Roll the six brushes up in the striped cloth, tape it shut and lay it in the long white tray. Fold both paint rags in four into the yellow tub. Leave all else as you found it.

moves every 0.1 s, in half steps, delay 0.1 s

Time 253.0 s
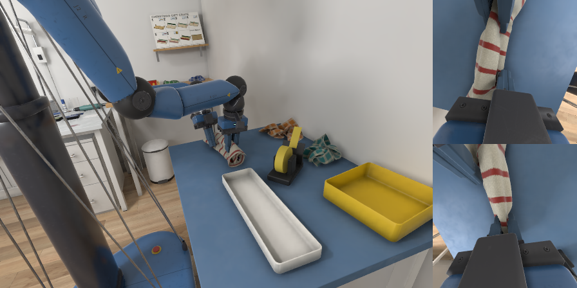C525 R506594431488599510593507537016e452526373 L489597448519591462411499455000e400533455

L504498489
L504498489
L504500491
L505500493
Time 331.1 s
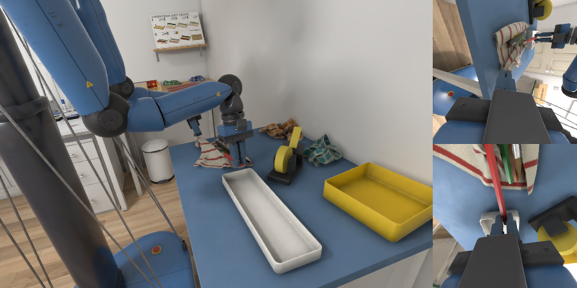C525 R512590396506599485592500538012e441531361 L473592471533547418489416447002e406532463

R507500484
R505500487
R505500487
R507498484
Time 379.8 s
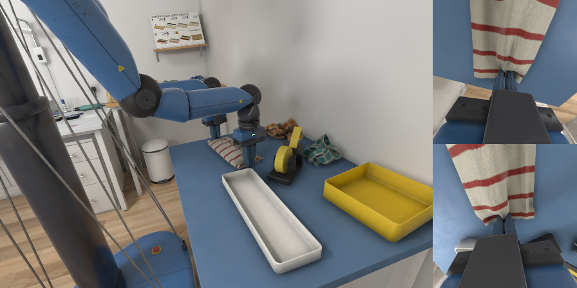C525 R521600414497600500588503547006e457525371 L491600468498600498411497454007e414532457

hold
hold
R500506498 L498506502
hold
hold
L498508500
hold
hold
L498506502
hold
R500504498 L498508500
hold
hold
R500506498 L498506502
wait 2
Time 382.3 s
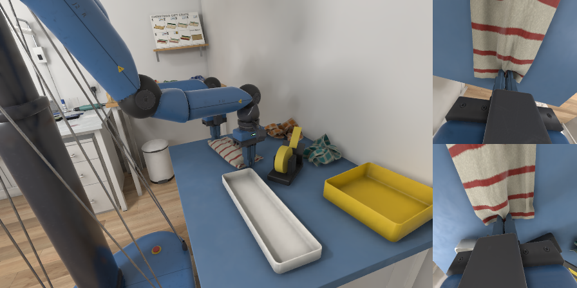C525 R521600414498600499588502547006e457525371 L491600468498600498411497454007e414532457

R502492500500500498500 L496494503502500498500
R500492500500500498500 L498492500
R500490500499500496500 L498492500502500498500
R500490498501500496500 L498492500504500497490
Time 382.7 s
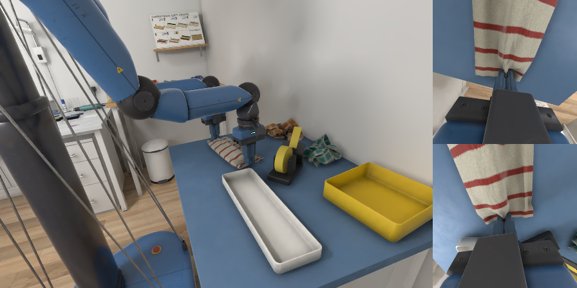C525 R521599414499600499588501547006e456526371 L491599468499600499411499454006e413532457

R500490498503500495500 L500490500505500495500
R498488498503500493500 L500488500505500493500
R496488499504500491500 L496490499504500491500
R495488497504500491500 L496488499504500491500
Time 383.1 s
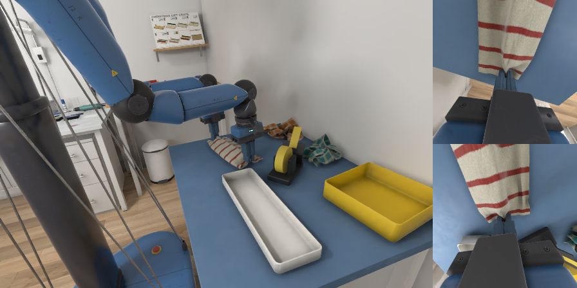C525 R521596413504600501588496547006e453527369 L491596468503600503411504454005e410532457

R495490497504500491500 L496488499504500491500
R495488497504500491500 L493488497504500491500
R493488497504500491490 L493490497504500491500
L498494498
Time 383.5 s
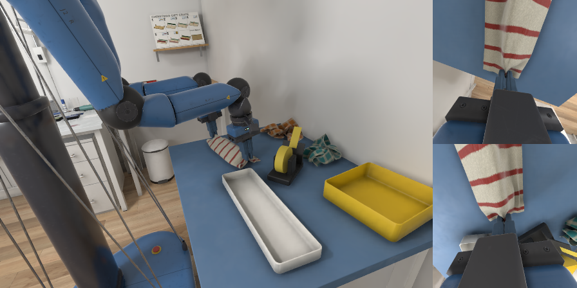C525 R519594413511599505588488546006e448529366 L489594467510599506412512454005e405533456

R498498498
L500500500
hold
hold
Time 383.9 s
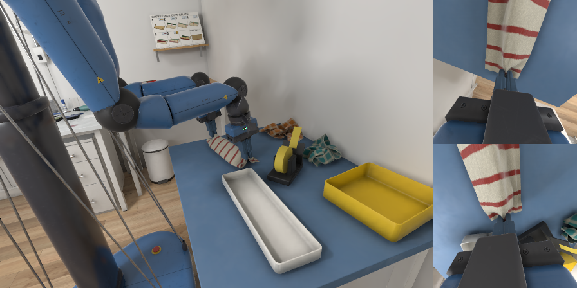C525 R519593413512599506588487546005e446530364 L489593467512599506412513454005e403533456

hold
hold
hold
hold
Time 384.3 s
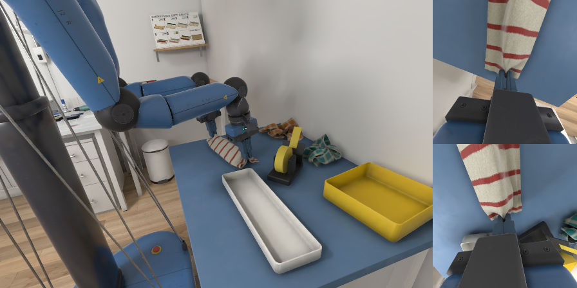C525 R519593413512599506588487546005e446530364 L489593467512599506412513454005e403533456

L500498500
R498494498501500496500 L498492498503500495500
R495488497505500493500 L496488499505500493500
R493486495504500491500 L493486497505500493500
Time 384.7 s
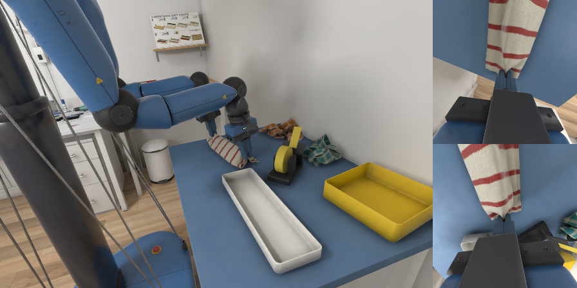C525 R519592412514599506587485546005e445530364 L489593467514599508412516454005e402533456

R493484495504500491500 L491484498504500491500
R493486495504500491500 L491486498504500491500
R493486497504500491500 L493488497504500491500
R493488495504500491500 L493488497505500493500
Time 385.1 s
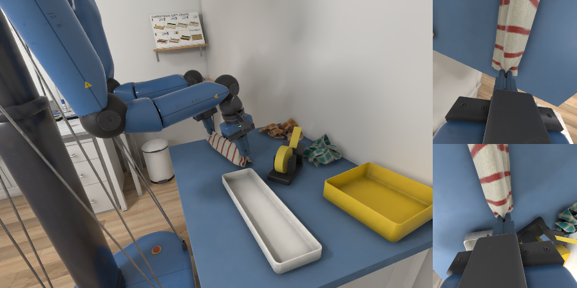C525 R517589411521597510586477545005e440531360 L487589466520597511414523455005e397533455

R495488495504500491500 L493486497504500491500
R493488495504500491500 L493488497504500491500
R491488496504500491500 L491488496506500491500
R493488493506500491500 L491488496506500489500
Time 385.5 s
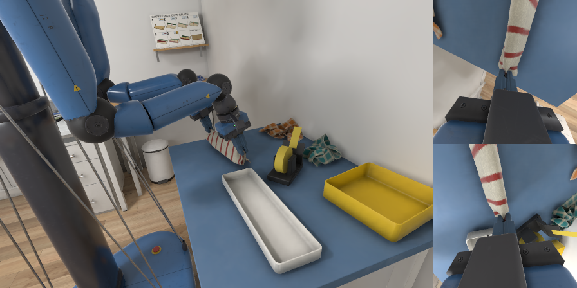C525 R515587411527595513584470545005e435532357 L486587466526595514415530456005e391533455

R493488493506500489500 L491490498506500489500
R491490494506500489500 L491490498506500491500
R491492494504500491500 L491490498504500491500
R495494497503500493500 L493494497503500493500
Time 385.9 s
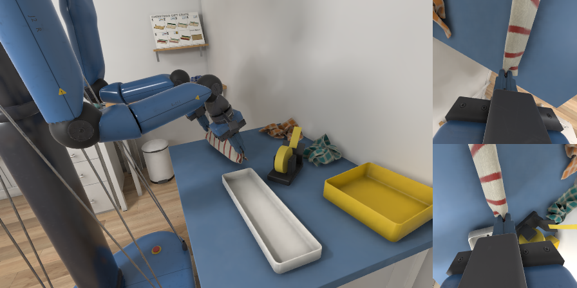C525 R514584409534592518582461543005e429533353 L484584465534592518418538458005e385532455

hold
hold
hold
hold
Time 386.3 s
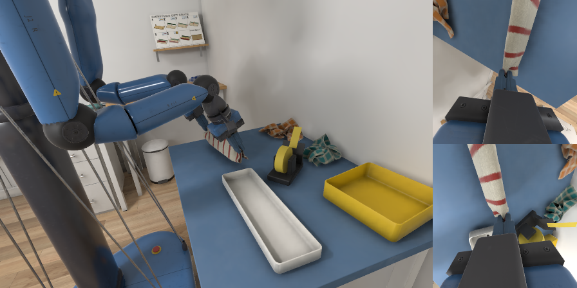C525 R513584409536591518581459543005e427533352 L483584465536591519419540458005e383531456

hold
hold
hold
hold
